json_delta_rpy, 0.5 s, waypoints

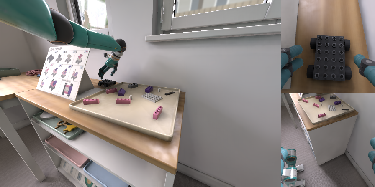R 364 -303 294, 22 82 -52, 97 -23 5, 126, tips 0 -75 146, 12 74 147, -12 74 147. L 556 668 79, -9 61 -78, 99 14 -1, 81, tips 0 50 145, 12 -48 147, -12 -48 147. Base. Head 38 22. Camera 172 57 210, 73 57 -37, 62 -79 0

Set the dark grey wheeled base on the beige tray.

{"right": {"position": {"x": 0.1, "y": -0.2, "z": -0.1}}, "left": {"position": {"x": 3.0, "y": 18.4, "z": -45.2}, "rotation": {"roll": 0.2, "pitch": 0.0, "yaw": -0.2}, "grip": 0.65, "thumb": {"thumb_x": 0.0, "thumb_y": 0.4, "thumb_z": 0.2}, "index": {"index_x": 0.0, "index_y": -0.4, "index_z": 0.0}, "middle": {"middle_x": 0.0, "middle_y": -0.4, "middle_z": 0.0}}, "base": {"forward": -0.1, "left": 0.1, "turn_left": 0.0}}
